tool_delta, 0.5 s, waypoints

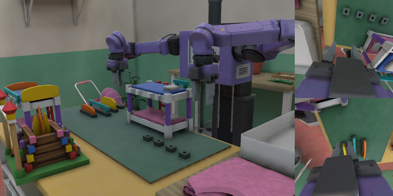R -149 268 1350, 1 100 -1, -79 0 -62, 23. L 183 249 939, 0 100 0, -62 0 78, 50. Base. Camera 440, -1 25 97, 100 3 0

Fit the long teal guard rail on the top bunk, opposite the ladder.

R361548588500499501500 L500500500500500500500 B500500500
